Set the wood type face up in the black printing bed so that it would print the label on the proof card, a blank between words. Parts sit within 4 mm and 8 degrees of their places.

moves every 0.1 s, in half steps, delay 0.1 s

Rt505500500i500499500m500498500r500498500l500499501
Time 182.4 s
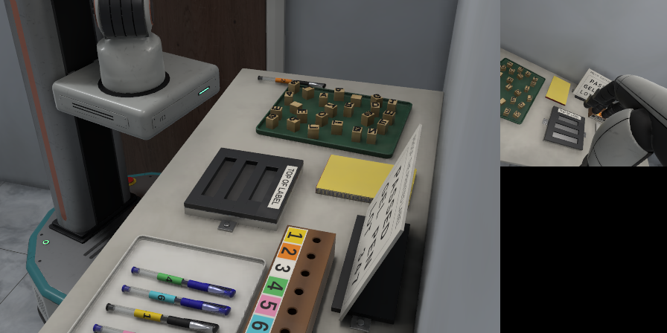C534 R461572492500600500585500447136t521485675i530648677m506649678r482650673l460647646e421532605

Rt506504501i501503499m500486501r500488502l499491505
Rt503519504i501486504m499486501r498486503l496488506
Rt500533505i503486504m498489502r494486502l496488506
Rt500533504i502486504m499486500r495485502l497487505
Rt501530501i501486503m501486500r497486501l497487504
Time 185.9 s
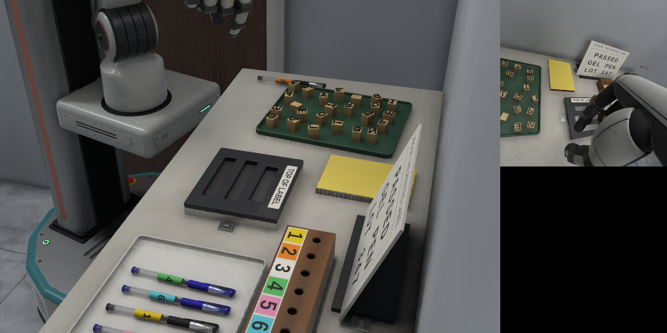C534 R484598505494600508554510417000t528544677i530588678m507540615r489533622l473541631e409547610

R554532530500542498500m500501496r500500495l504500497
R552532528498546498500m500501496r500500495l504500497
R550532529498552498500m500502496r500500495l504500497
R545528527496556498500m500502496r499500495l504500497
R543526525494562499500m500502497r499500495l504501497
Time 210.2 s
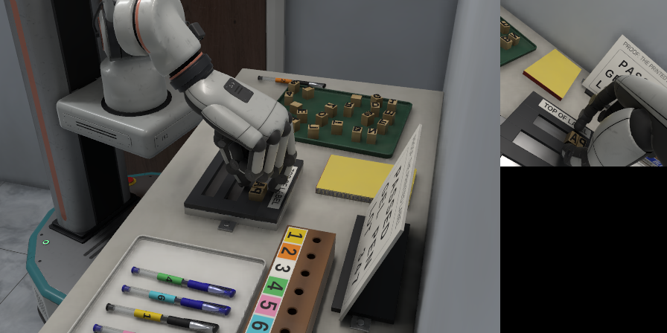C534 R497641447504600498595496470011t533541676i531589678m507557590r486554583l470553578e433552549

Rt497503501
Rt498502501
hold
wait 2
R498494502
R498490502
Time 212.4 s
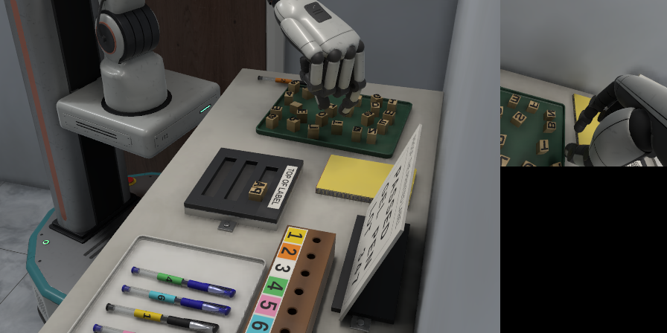C534 R531631494504600495569493428007t529544677i530588678m507557590r486554583l470553578e426543584

R562498585500522498500
R560502582502524498500
R557504578502524498500
R550510565500522500500
R540514554500518500500
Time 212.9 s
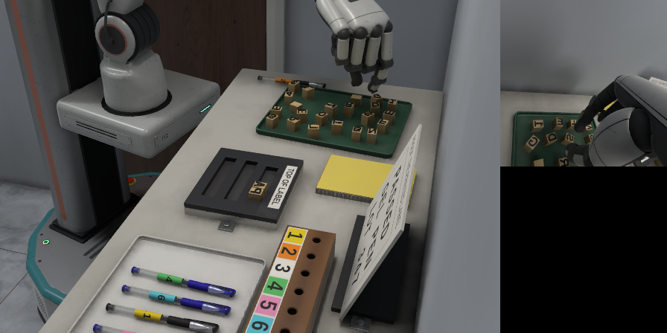C534 R547631517504600493552492415007t529544677i530588678m507557590r486554583l470553578e430543585

R529520539502514500500
R515522524502508498500
R507514511
R500504502
hold
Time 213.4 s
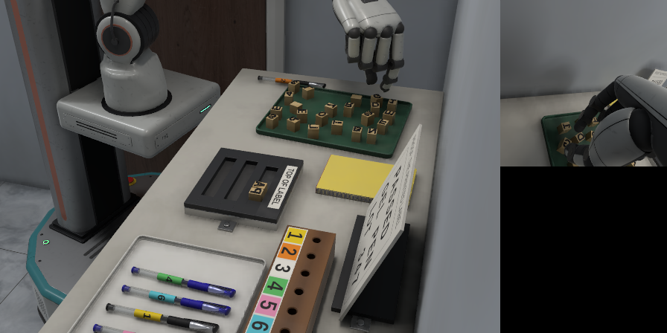C534 R555636527504600493542492410007t529544677i530588678m507557590r486554583l470553578e437544584

R498498500500500500500
R498498500
R498500500
R496510500
R494524505500500502500
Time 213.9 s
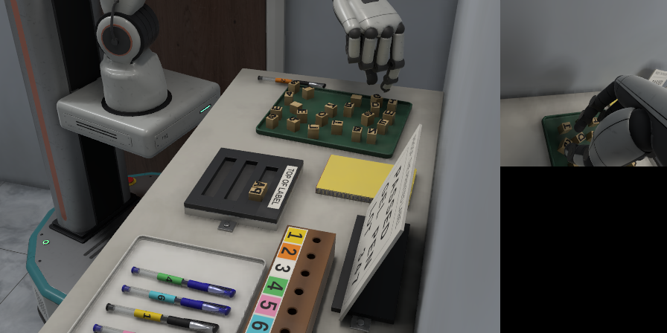C534 R555636527504600493542492410007t529544677i530588678m507557590r486554583l470553578e438544584

R494528505
R496524502
R498516498
R498510498
R498506500
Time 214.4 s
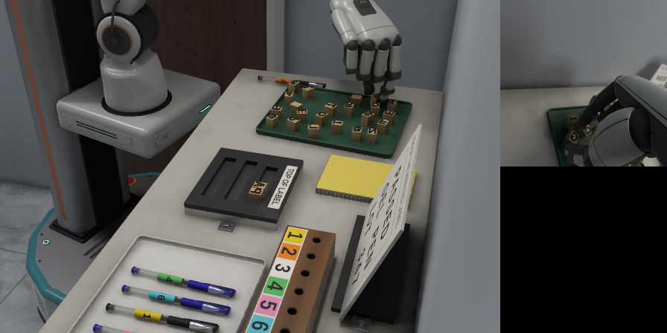C534 R554643528503600493542492410007t529544677i530588678m507557590r486554583l470553578e439544584

hold
R500500500
hold
hold
hold
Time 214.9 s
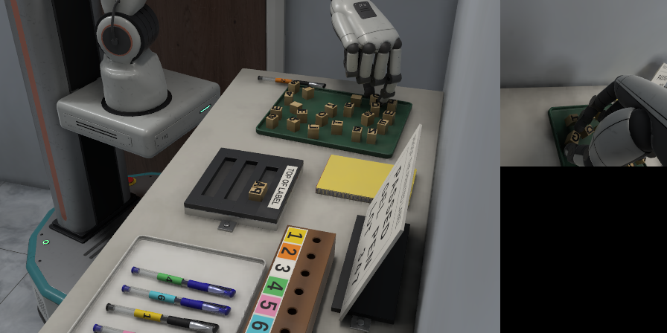C534 R554644527503600493542492410007t529544677i530588678m507557590r486554583l470553578e440545583

hold
hold
R496498498
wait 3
Rt500503500i500496500
hold
Ri500497500
Rt499503500i500498500
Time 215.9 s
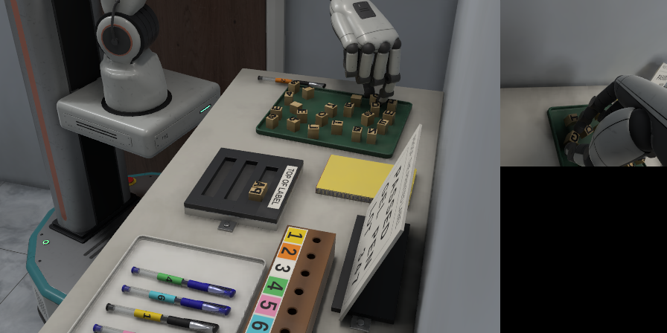C534 R554644527503600493542492410004t529546677i530585678m507557590r486554583l470553578e440545583

Rt499504499
Rt499505498i500497499
Rt500505498i500496498
Ri499494498
Rt502505499i499494498
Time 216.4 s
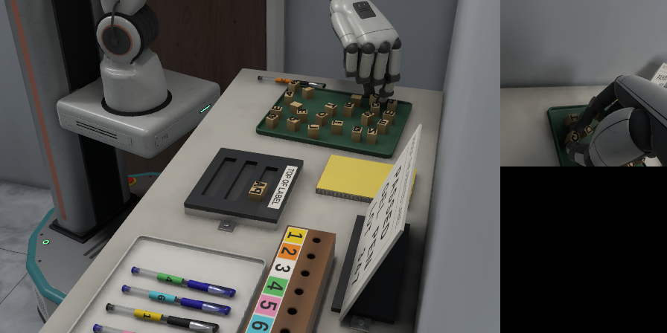C534 R554644527503600493542492410002t528548677i530585678m507557590r486554583l470553578e440545583

hold
hold
R498482498
R496464496
R486446487500496500500
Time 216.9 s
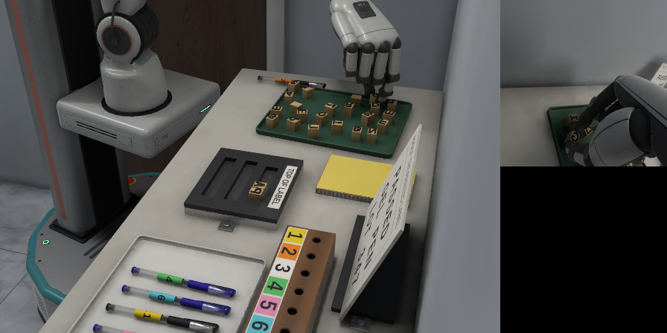C534 R554642527503600493542492410002t529547677i529585678m507557590r486554583l470553578e439544584

R475440473500490500500
R454448447500480500500
R435466425502474502500
R426482414502474500500
R423490410500476498500
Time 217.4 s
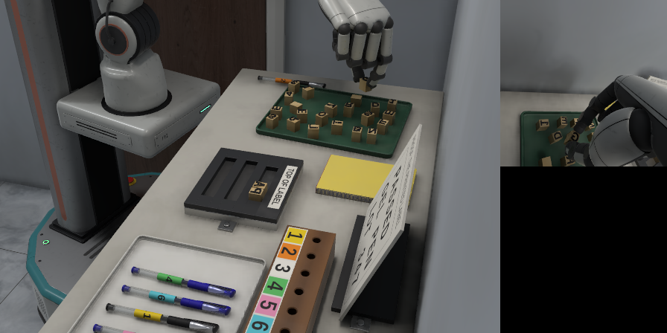C534 R545630516503600494554493416002t529547677i529585678m507557590r486554583l470553578e428543585

R423496412498480500500
R426498414498484500500
R428500416500484500500
R428500416500484500500
R428498414498484500500
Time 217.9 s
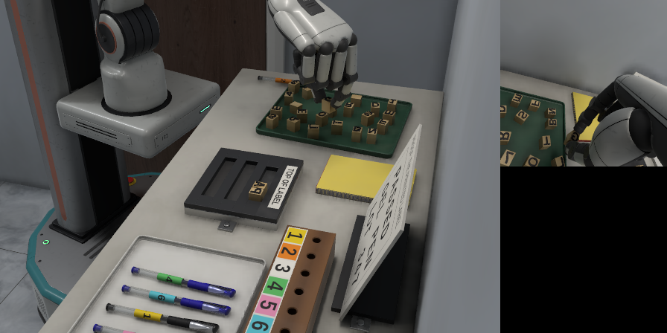C534 R525629492505600495569493428002t529547677i529585678m507557590r486554583l470553578e424543587

R428498418498484500500
R426500416498482500500
R426500414498480500500
R425500412498476500500
R425502412498472502500
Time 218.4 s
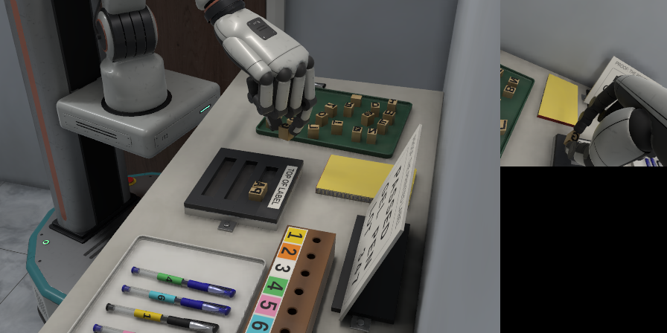C534 R505628468506600495580492441002t529547677i529585678m507557590r486554583l470553578e427544578

R430508417498472502500
R437512427500474500500
R451522443500480500500
R467532461500486500500
R484532482
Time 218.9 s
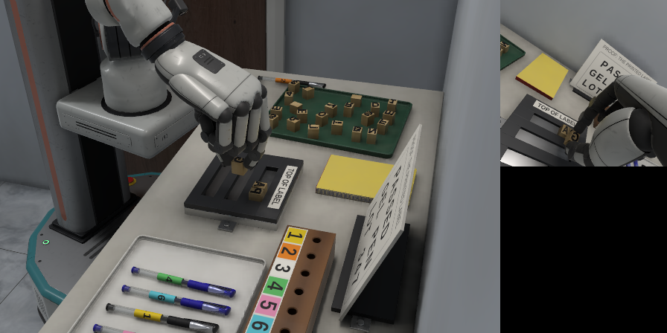C534 R487631447507600497592492462002t529547677i529585678m507557590r486554583l470553578e429549556

R493528495498498502500
R500516502
R500504504
R500498504500500500500
hold
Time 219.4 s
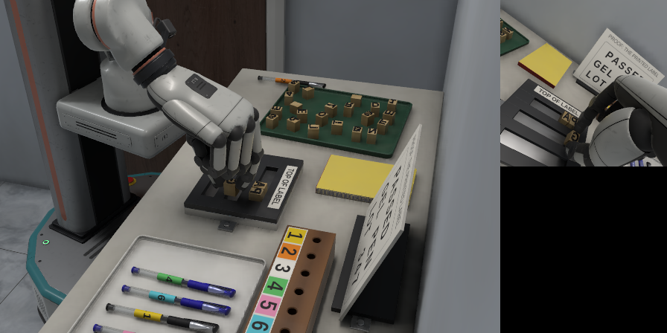C534 R485638444507600497593493465002t529547677i529585678m507557590r486554583l470553578e429551552

R500498502500498500500
R500500500500492500500
R500502498500486502500
R500504496500488502500
R500504498
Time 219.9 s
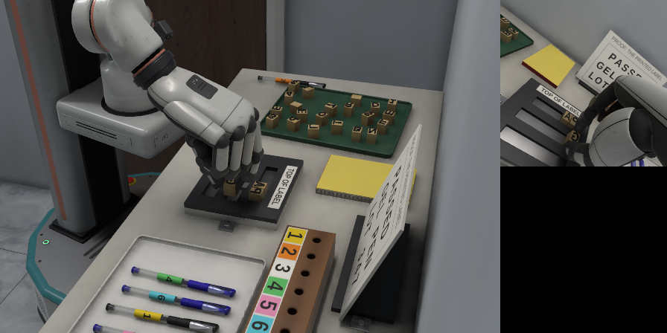C534 R485638444506600497595493471002t529547677i529585678m507557590r486554583l470553578e430552550

R500502502
R500502502
R498504502500500496500
R496504502497500488500
R494502503
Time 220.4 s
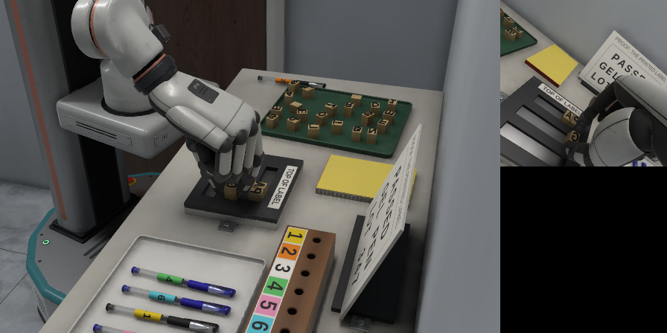C534 R485640444507600497596493473002t529547677i529585678m507557590r486554583l470553578e430552548

hold
R500498500500500498500
hold
hold
hold
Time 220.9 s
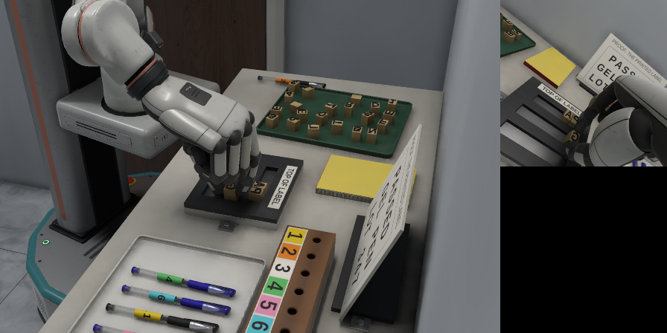C534 R485640444512599496595487473002t529547677i529585678m507557590r486554583l470553578e429552549

hold
R500498504
hold
hold
R500498502
hold
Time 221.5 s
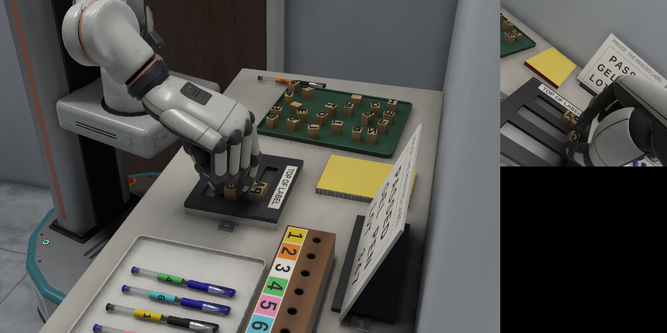C534 R485640444512599496595487473002t529547677i529585678m507557590r486554583l470553578e429552549

hold
Rt503491500i500503500
Rt504486499i500505500
Rt506487499i500506500
Rt500497500i500502500
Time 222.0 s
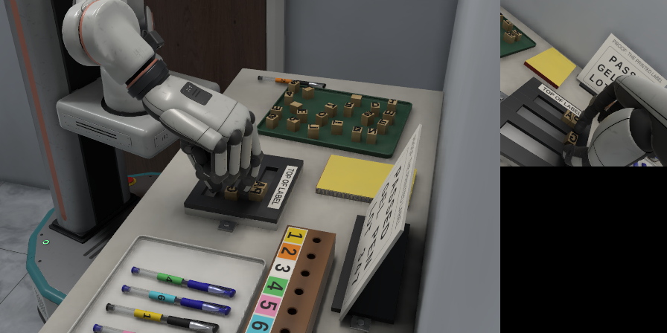C534 R485640444512599496595487473014t533537676i529588678m507557590r486554583l470553578e429552549

Rt497505500i500498500
Rt496507501i500494500
Ri500496500
Rt498503500i500499500
Ri500502500
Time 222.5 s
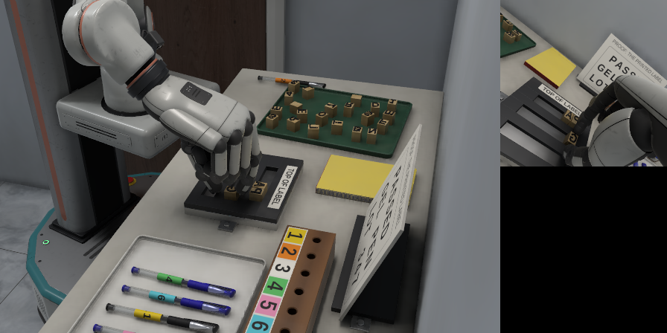C534 R485640444512599496595487473009t530541677i529584678m507557590r486554583l470553578e429552549

Rt499501500
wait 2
R500496502
R500490502
R500476502
R501466506500506500500
R505464526500526502500
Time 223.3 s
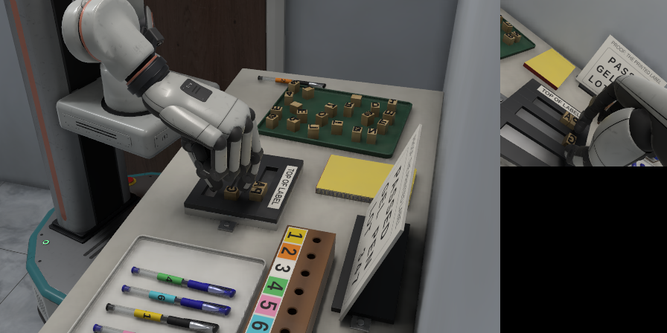C534 R485638444512599496595487473009t529542677i529586678m507557590r486554583l470553578e429552549

R511472547500546502500
R514480555498552500500
R515488557498550502500
R514492555500544502500
R514494553500538502500
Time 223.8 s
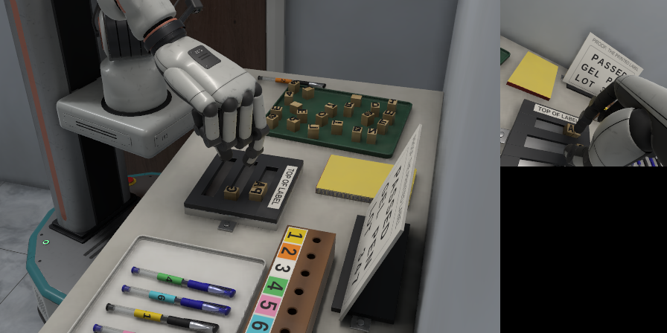C534 R488632455509599493578489439009t529542677i529586678m507557590r486554583l470553578e427544572

R512498551500534502500
R514498551500532502500
R514498549500528502500
R513498547500526502500
R513498547500526500500
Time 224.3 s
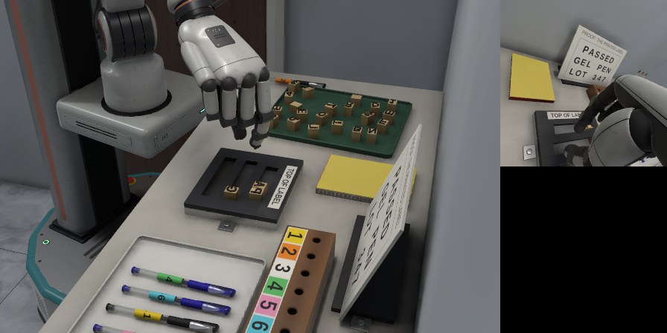C534 R491631468505599491555489417009t529542677i529586678m507557590r486554583l470553578e422543589

R513498547500526500500
R511500545502526502500
R511500543502532502500
R511500543502536502500
R513498541502542500500
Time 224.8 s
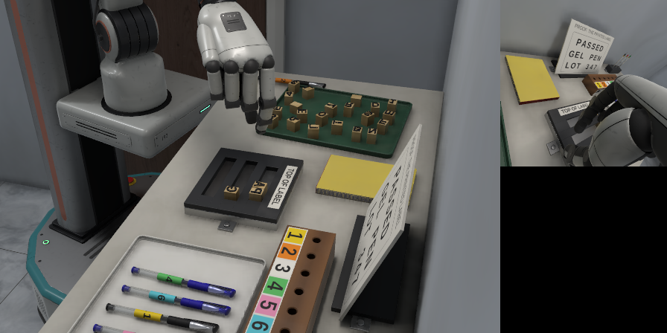C534 R495631481503599490532489406009t529542677i529586678m507557590r486554583l470553578e416543596

R513500541502556500500
R513502543502568502500
R515502547504576502500
R516504549504576502500
R516508551504576502500
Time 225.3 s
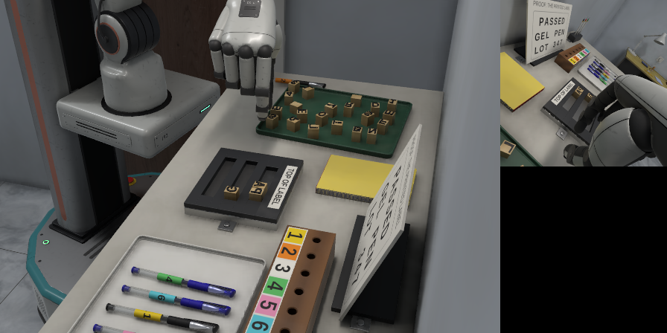C534 R498631493498599490477490403009t529542677i529586678m507557590r486554583l470553578e420543590

R514510555506576501500
R514514553506570501500
R513516547506560501500
R510520537506546501500
R505524526506534501500
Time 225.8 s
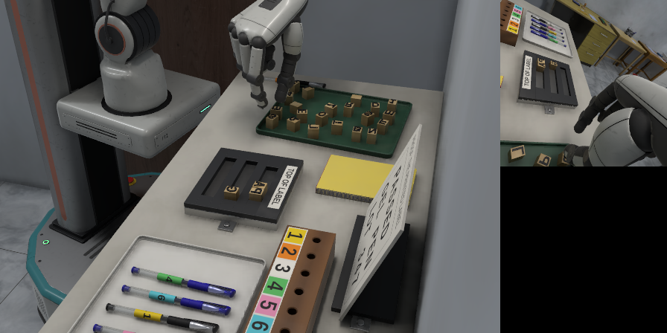C534 R502633507494600493422491438009t529542677i529586678m507557590r486554583l470553578e439545580

R502518514506520499500
R498508504504508500500
hold
hold
hold
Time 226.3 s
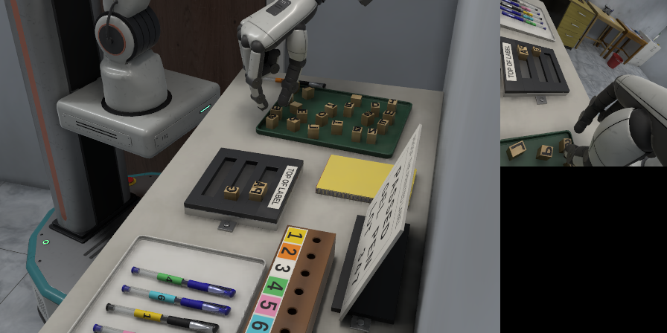C534 R503636510493600496413492452009t529542677i529586678m507557590r486554583l470553578e444546577

hold
hold
R498500500
hold
hold
Ri500503500
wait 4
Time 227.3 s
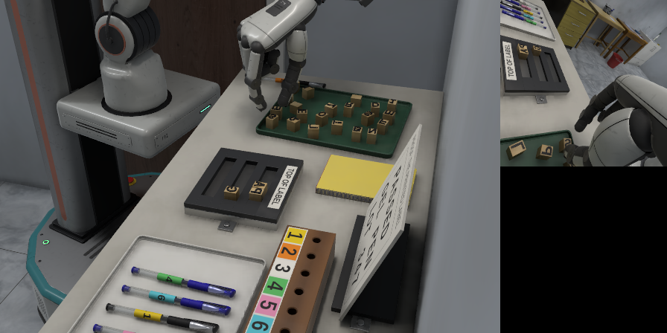C534 R503636510493600497413492451010t529542677i529589678m507557590r486554583l470553578e444546577

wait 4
R500512500
R500526500
R500528500
R498520502
R498514502
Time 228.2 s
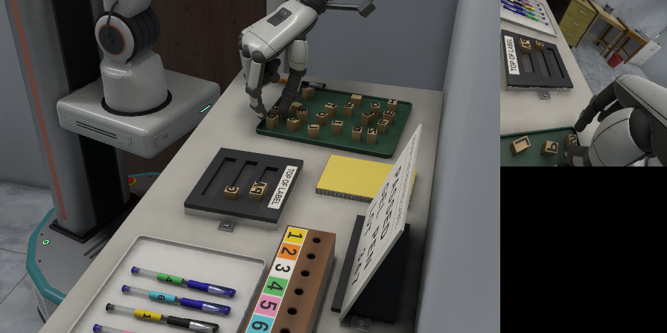C534 R503641510492600497413492452010t529542677i529589678m507557590r486554583l470553578e446547576

R498510500
hold
R498502500
hold
hold
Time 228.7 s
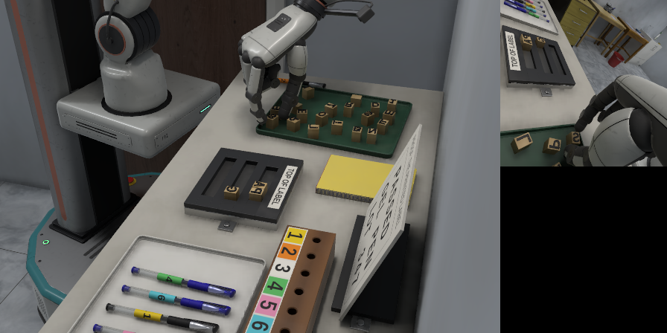C534 R503644510493600497413492452010t529542677i529589678m507557590r486554583l470553578e447547576

hold
Rt499506500i500495500
hold
hold
hold
Rt500503499i501497500
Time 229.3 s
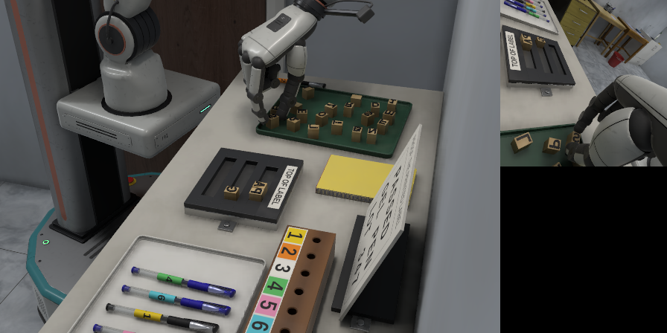C534 R503644510493600497413492451004t528546677i529586678m507557590r486554583l470553578e447547576

Rt500504499i501495500
Rt501505499i501494500
Rt501505499i500493499
Rt502506498i499493497
hold
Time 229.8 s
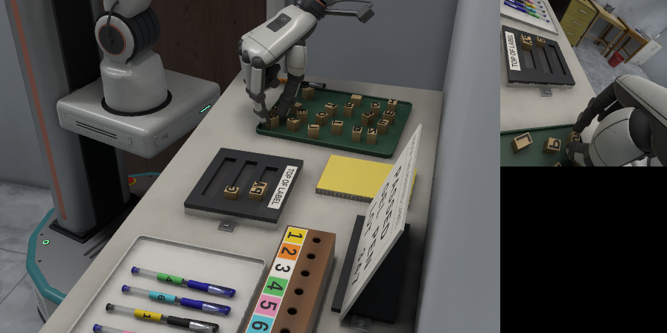C534 R503644510493600497413492452003t529547677i531584679m507557590r486554583l470553578e447547576

hold
hold
R498482500
R498464498500496500500
R499452490502480500500
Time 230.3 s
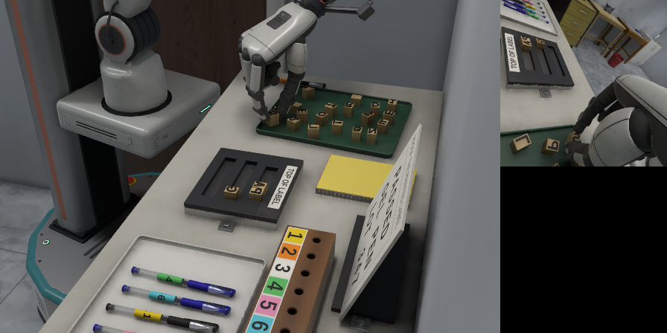C534 R503641510493600497413492451003t530547677i530584678m507557590r486554583l470553578e446547576

R496448480502462500500
R494456464500442498500
R492468451500428498500
R492480445500420498500
R492486445500420498500
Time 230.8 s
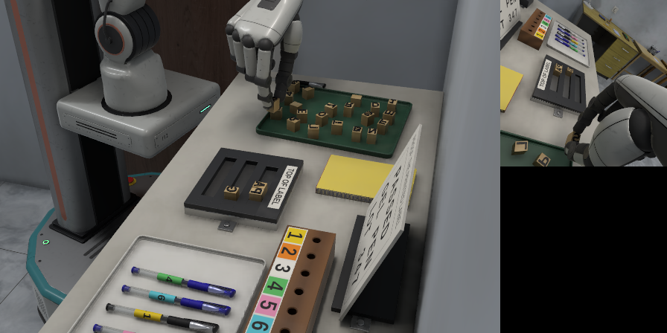C534 R502630501495600496447494416003t530547677i530584678m507557590r486554583l470553578e433544582

R494490446500418498500
R494494450500420498500
R495496454500430496500
R493496459500440496500
R493496459500450496500
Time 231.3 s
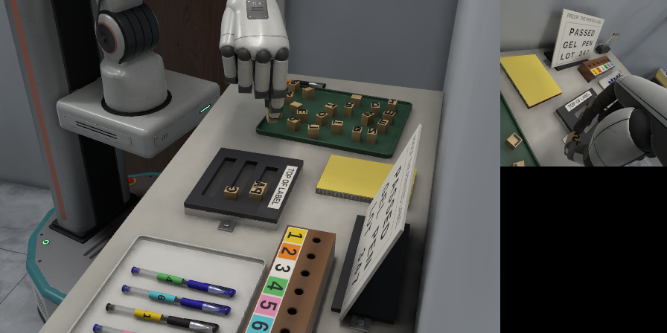C534 R501629487498600497516497401003t530547677i530584678m507557590r486554583l470553578e419543591

R495498456498458496500
R495500452498460498500
R494500450500462498500
R496500448500466498500
R496502448500466498500
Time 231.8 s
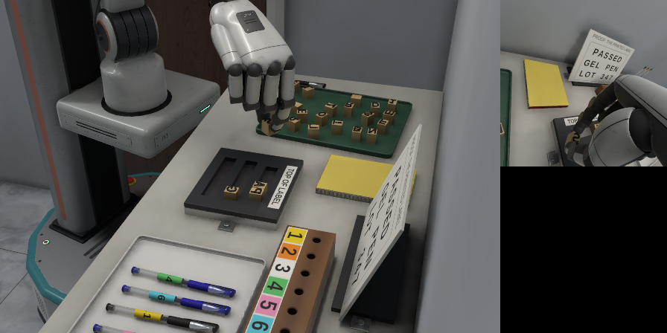C534 R500629475500600497553497415003t530547677i530584678m507557590r486554583l470553578e423543588

R496504448502462498500
R494504446502462498500
R496506444500460498500
R496510446500458498500
R495518452500460498500
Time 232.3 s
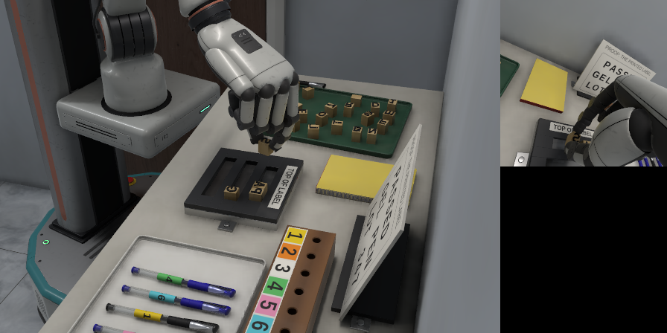C534 R499630460500600497580498441003t530547677i530584678m507557590r486554583l470553578e429544573

R496526462500466498500
R497530478500476498500
R499530490
R498522498500498500500
R498510502
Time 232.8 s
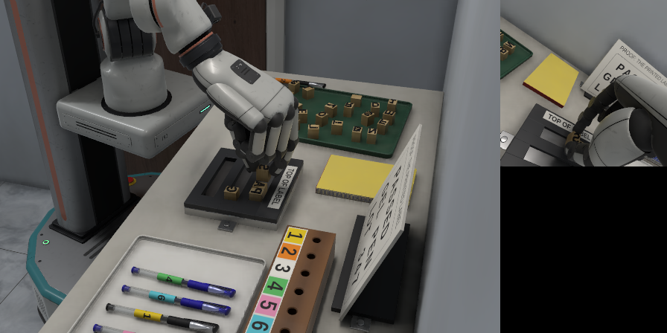C534 R498637452502600498592498461003t530547677i530584678m507557590r486554583l470553578e433549558

hold
R500498502
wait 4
R500498502
hold
hold
R498500498500496502500
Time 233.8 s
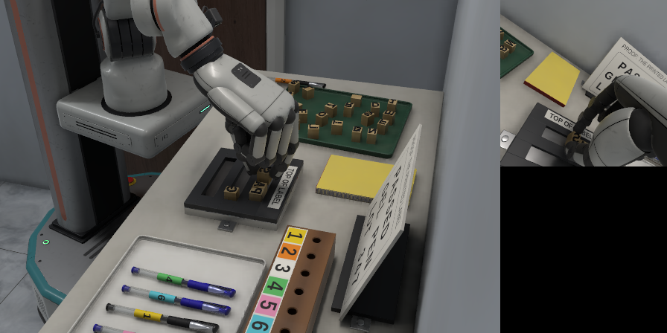C534 R499638453501600498592498460003t530547677i530584678m507557590r486554583l470553578e433549557

R496502496500494502500
R498502496502496502500
R500502498
R500502500
R500502502
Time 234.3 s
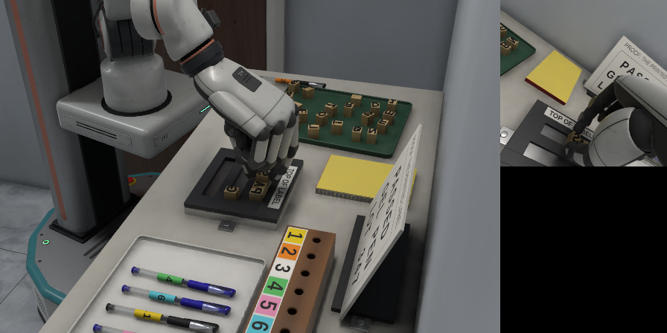C534 R498639451500600499593500463003t530547677i530584678m507557590r486554583l470553578e433550555

R498502500498500496500
R496504500497500494500
R496502500497500494500
R498502500
hold
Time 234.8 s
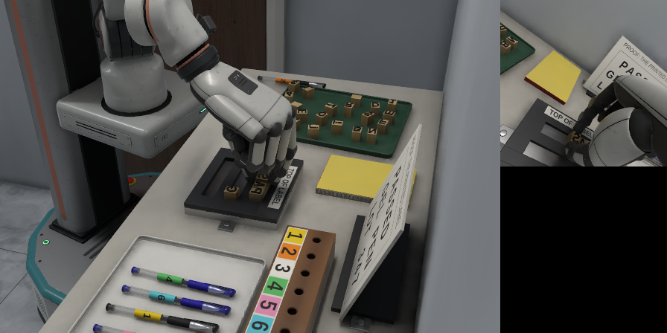C534 R498640451503600497593496463003t530546677i530583678m507557590r486554583l470553578e433550555

hold
hold
Rt502496500i500506500
Rt503495500
Rt504494500i500506500
Rt500498500i500502500
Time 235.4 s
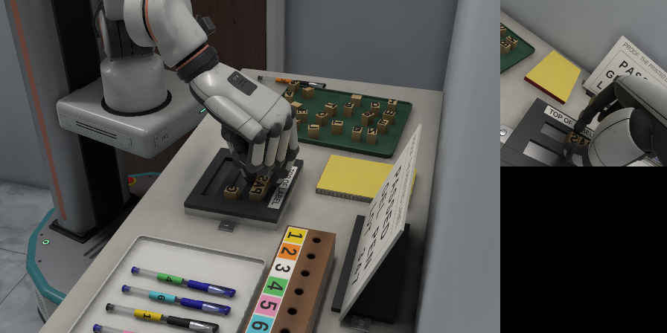C534 R498640451503600497593496463009t532543677i530589678m507557590r486554583l470553578e433550555

Rt497501500i500499500
Rt496503500
hold
hold
Rt499500500
Rt499500500
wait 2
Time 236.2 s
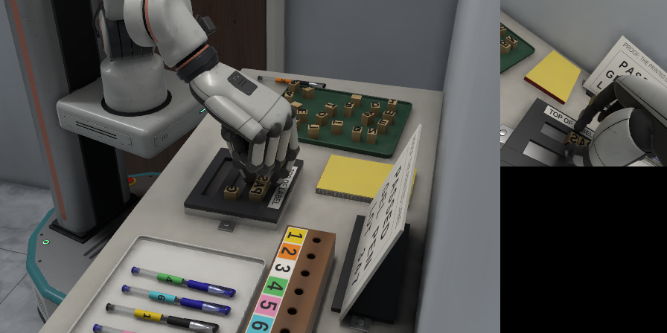C534 R498640451503600497593496463008t529544677i530588678m507557590r486554583l470553578e433550555

R498496500
R498490500
R498478502
R503466506500498500500
R519462522500490500500
R539466544500480500500
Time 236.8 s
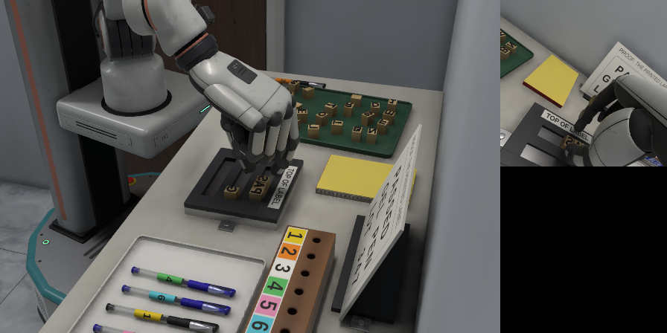C534 R498635452504600497593496465008t529544677i530588678m507557590r486554583l470553578e432549556

R558476564500470498500
R569486577502462498500
R574492584502456498500
R576496584502452498500
R578500586502448498500
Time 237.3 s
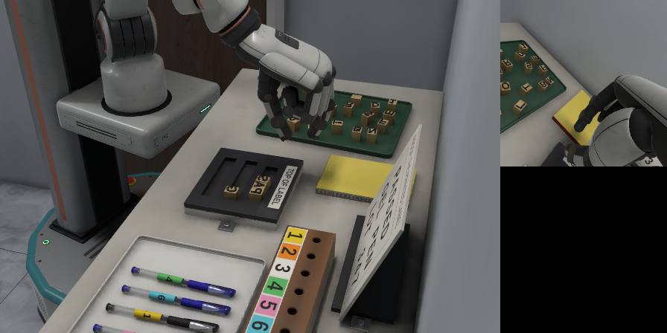C534 R516630471505600498600495498008t529544677i530588678m507557590r486554583l470553578e435548560

R576500584504448498500
R576500584504448498500
R576502582504450498500
R571504578504456498500
R567506573504462498500
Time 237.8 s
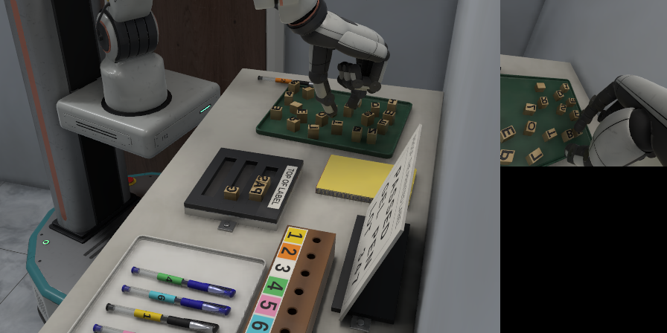C534 R537631494506600501589494544008t529544677i530588678m507557590r486554583l470553578e444551556

R555510562504468498500
R544516551504476498500
R530520535504486498500
R518520520502490498500
R507512509
